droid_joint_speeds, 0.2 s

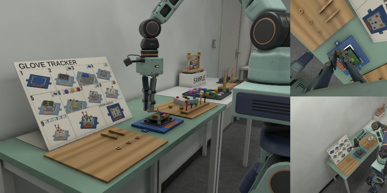R joints 32 38 49 123 -46 39 -17, 420 68 916, -1 1 -100, 91 -40 -1, 14. Torso joints 406. Base. Camera -53 812 1147, 54 -82 -22, -83 -55 1

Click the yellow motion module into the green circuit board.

[0.60, 0.08, 0.10, -0.01, -0.16, 0.06, -0.98, 0.95, 0.003, 0.000, 0.000, 0.00]
